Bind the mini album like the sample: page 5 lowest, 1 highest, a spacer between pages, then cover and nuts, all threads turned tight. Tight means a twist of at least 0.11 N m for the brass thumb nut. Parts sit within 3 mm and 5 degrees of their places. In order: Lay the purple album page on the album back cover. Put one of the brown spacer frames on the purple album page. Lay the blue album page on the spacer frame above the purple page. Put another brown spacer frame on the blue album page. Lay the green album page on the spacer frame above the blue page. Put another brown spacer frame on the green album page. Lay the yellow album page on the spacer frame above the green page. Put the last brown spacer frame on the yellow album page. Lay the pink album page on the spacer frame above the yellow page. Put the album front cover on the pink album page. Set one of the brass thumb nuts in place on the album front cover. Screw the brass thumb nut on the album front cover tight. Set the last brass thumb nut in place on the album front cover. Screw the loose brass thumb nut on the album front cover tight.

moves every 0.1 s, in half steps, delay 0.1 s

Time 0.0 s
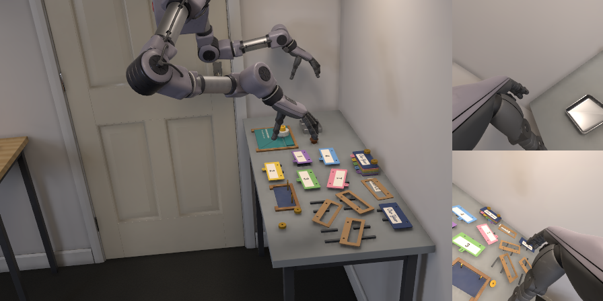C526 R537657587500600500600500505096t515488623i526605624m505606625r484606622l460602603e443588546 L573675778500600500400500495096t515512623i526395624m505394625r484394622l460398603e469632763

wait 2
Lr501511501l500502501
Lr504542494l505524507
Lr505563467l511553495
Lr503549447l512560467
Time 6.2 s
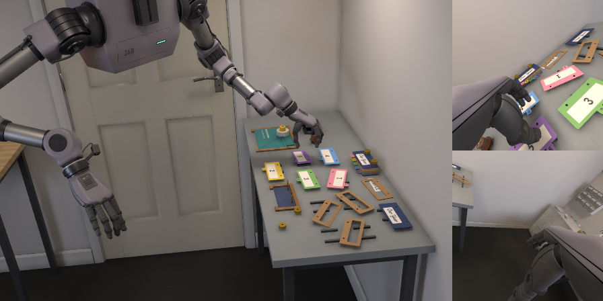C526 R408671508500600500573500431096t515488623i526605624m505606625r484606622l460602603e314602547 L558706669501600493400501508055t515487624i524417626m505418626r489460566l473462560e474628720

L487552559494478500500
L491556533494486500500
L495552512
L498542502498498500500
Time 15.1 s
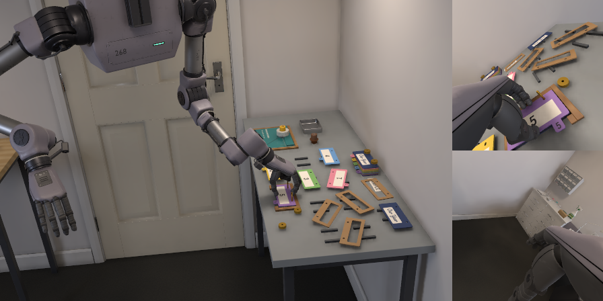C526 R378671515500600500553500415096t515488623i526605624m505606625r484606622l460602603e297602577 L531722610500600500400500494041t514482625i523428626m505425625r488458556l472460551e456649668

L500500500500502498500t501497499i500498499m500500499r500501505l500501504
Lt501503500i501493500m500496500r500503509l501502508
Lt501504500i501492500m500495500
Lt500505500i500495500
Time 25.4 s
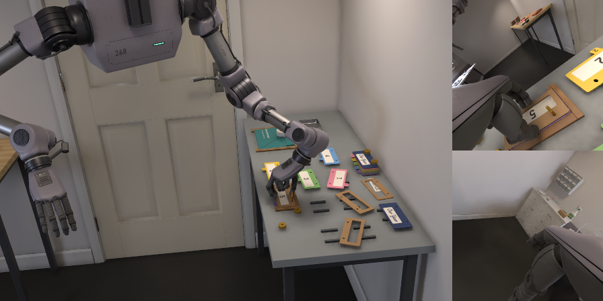C526 R378671515500600500553500415096t515488623i526605624m505606625r484606622l460602603e297602577 L530722610500600500600500507042t514481624i523426625m505423626r488457557l472460552e500646658

L500500500t501506500i501494500m500497500r500501506l500501505
Lt500506500m500497500r500501505l500501504
Lt500505500
Lt500501500
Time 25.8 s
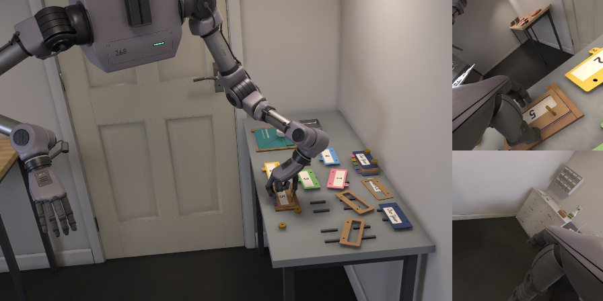C526 R378671515500600500553500415096t515488623i526605624m505606625r484606622l460602603e297602577 L530722610500600500600500506051t515486624i523420625m505420625r489460565l473462558e500646658

hold
L500490500t500502500i500498500m500498500
L500474500
L504454504500494500500m500498500
L509438511500482500500
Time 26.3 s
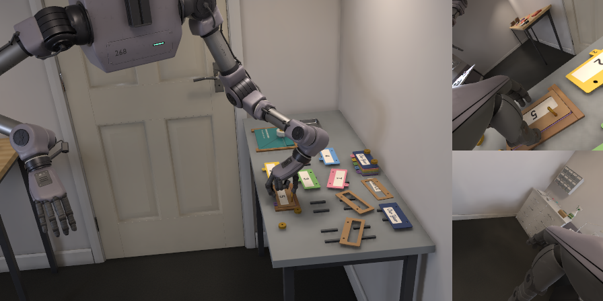C526 R378671515500600500553500415096t515488623i526605624m505606625r484606622l460602603e297602577 L530720610500600500600500506055t515488624i524418625m505419625r489460566l473463559e500646659

L516442521500462500500
L523466532500440502500
L527488540500426502500
L532498542498418500500
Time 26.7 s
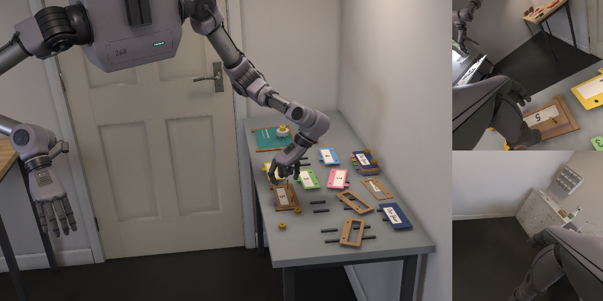C526 R379671515500600500553500415096t515488623i526605624m505606625r484606622l460602603e297602577 L533710613501600500596499530056t515489624i524418625m505418625r489460566l473463559e506640675

L532500542498418500500
L532500542498418500500
L531500540498420500500
L532502542498420500500
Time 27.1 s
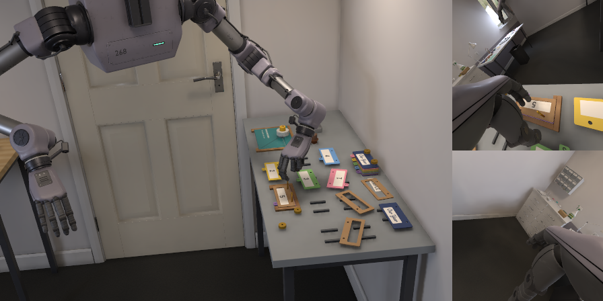C526 R379671515500600500553500415096t515488623i526605624m505606625r484606622l460602603e297602577 L539709622500600501565499576056t515489624i524418625m505418625r489460566l473463559e513625695

L532502542500420500500
L534502543500420498500
L534502543500422498500
L534502543498426498500
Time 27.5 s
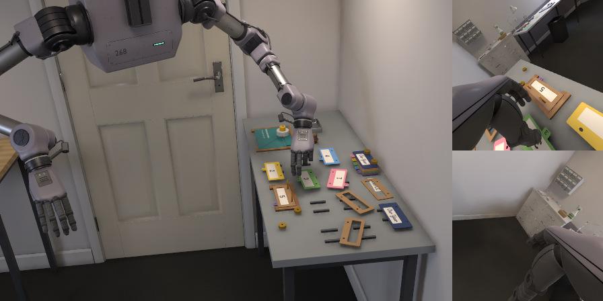C526 R379671515500600500553500415096t515488623i526605624m505606625r484606622l460602603e297602577 L546709630500600501514499599056t515489624i524418625m505418625r489460566l473463559e514613707

L534500541498428498500
L532500544500432498500
L534502545500434498500
L536502547500436498500
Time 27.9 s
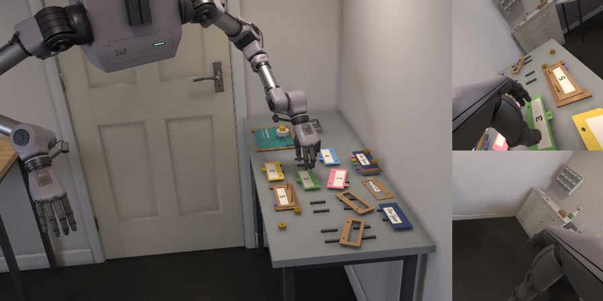C526 R378671515500600500553500415096t515488623i526605624m505606625r484606622l460602603e297602577 L552709639499600500464499593056t515489624i524418625m505418625r489460566l473463559e507610713

L538502549500436498500
L541502557500434498500
L552504570500428498500
L561502581500426498500
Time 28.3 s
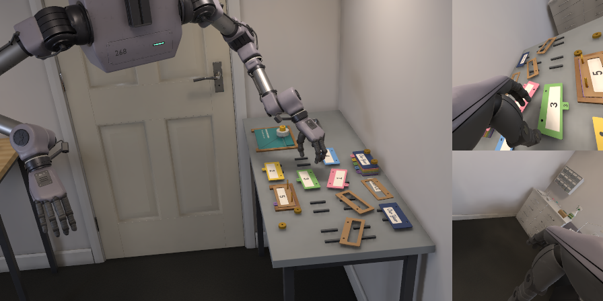C526 R378671515500600500553500415096t515488623i526605624m505606625r484606622l460602603e297602577 L560709649499600500427499569056t515489624i524418625m505418625r489460566l473463559e503611715

L567500585500432500500
L567502585500438500500
L567506585500442500500
L558516573500450498500
